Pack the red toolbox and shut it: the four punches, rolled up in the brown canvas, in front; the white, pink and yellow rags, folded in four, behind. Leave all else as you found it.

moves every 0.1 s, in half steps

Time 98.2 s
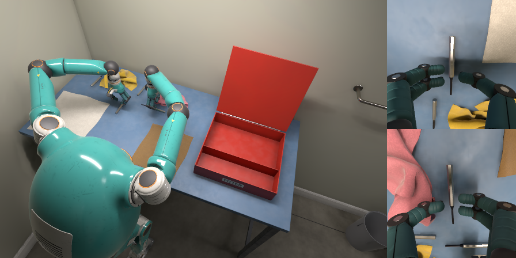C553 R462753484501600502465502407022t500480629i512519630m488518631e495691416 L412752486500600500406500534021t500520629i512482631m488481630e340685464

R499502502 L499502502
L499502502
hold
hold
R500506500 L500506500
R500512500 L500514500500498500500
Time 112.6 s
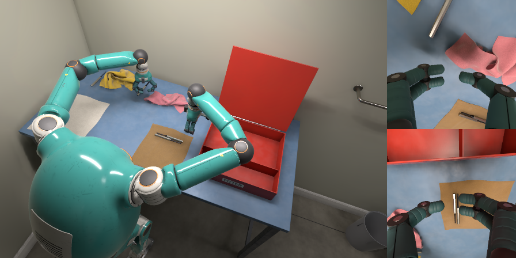C553 R513728427500600500465500406023t500480630i512519631m488519631e551675363 L446742499501600501600499508023t500521630i512481631m488481631e376687471

L481506560504534500500
L482506559503534499500
L482506559502536501500
L482504559502536501500
L482506559503534499500
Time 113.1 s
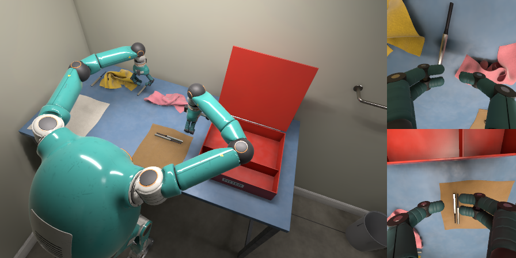C553 R513728427500600500465500406023t500480630i512519631m488519631e551675363 L441744516501600502597500475023t500521630i512481631m488481631e380689471

L485516549503530499500
L489530537502522501500
L496538520502512501500
L499540506
L500526500
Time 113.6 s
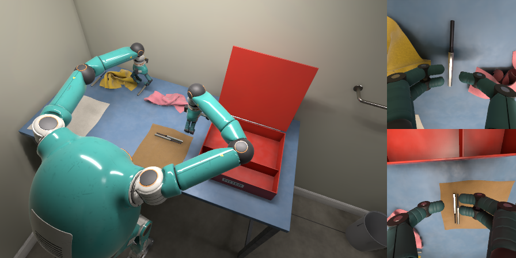C553 R513728427500600500465500406023t500480630i512519631m488519631e551675363 L438751524501600502591500459023t500521630i512481631m488481631e384693470

hold
hold
hold
L497506496
L496514495
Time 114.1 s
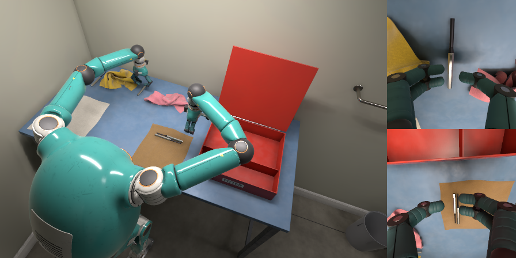C553 R513728427500600500465500406023t500480630i512519631m488519631e551675363 L438753523501600503591500459023t500521630i512481631m488481631e383694470

L494520494498498499500
L495522493497498501500
L497524494
L499526497
L499528502
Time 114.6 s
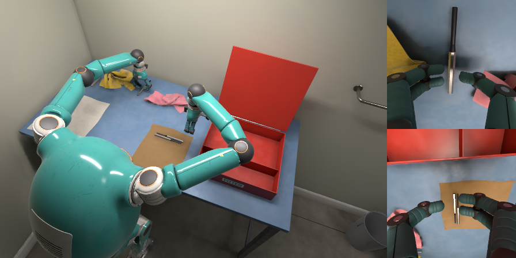C553 R513728427500600500465500406023t500480630i512519631m488519631e551675363 L437760522501600502591500460023t500521630i512481631m488481631e382697471

L500528500
L500522500
L500514500
L500506500
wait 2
Lt500494500i500506500m500505500
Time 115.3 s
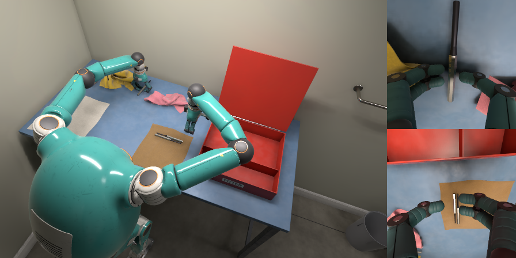C553 R513728427500600500465500406023t500480630i512519631m488519631e551675363 L437764522501600502591500460023t500521630i512481631m488481631e382699470

hold
Lt500495500m500505500
Lt500497500i500506500m500505500
Lt500497500i500505500m500505500
Lt500499500i500501500m500505500
